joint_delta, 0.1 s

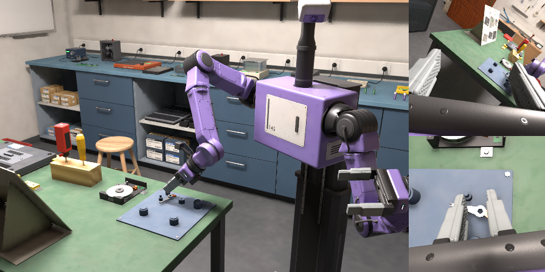R joints 123 5 38 109 -73 -87 -9, 509 -159 50, 46 -54 -70, -77 -64 0, 28. L joints 4 19 -113 120 57 126 -65, 367 456 257, 78 -62 -7, -56 -75 36, 94. Torso joints 746. Base. Camera 1106 973 698, -52 -79 -34, -84 55 0

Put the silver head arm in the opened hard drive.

R481491489491484511510500 B500500500
